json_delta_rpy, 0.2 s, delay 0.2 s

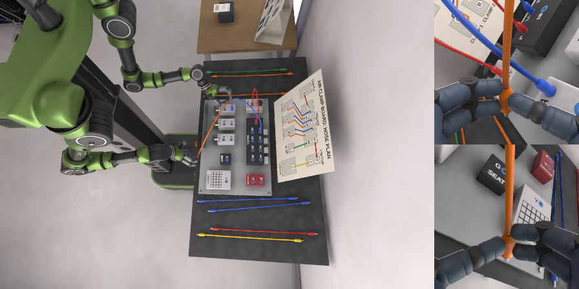R 304 -189 918, 78 -15 -61, 33 -72 61, 4, tips 0 -9 127, 12 12 131, -12 12 132. L 473 160 934, 90 -28 -33, -42 -44 -79, 4, tips 0 10 127, 12 -12 131, -12 -12 131. Base. Camera 547 -486 2014, -12 33 -94, 99 5 -11

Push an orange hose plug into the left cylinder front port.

{"right": {"position": {"x": 24.2, "y": 8.7, "z": 7.1}, "rotation": {"roll": 4.1, "pitch": -2.9, "yaw": 1.2}, "grip": 0.00}, "left": {"position": {"x": -4.9, "y": -1.0, "z": -0.7}, "rotation": {"roll": -6.3, "pitch": 0.9, "yaw": 5.3}, "grip": 0.00}}
